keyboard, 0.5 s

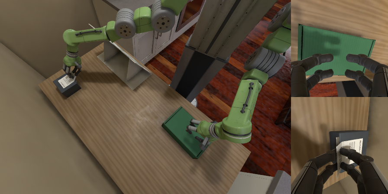R -463 730 483, -35 88 -33, -64 -48 -60, 0, tips 18 -5 147, 18 8 147, -18 8 147, -18 -5 146. L 264 682 110, -19 98 11, -77 -22 60, 24, tips 19 20 131, 18 -20 130, -18 -20 131, -18 20 131. Base. Camera 1625, 2 91 41, 100 -2 0

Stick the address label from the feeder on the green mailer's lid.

R> a3 r18 s2 thumb 0 6 -4 index 0 -9 -7 middle 0 -9 -6 ring 0 9 -5 L> d2 f1 i1 q6
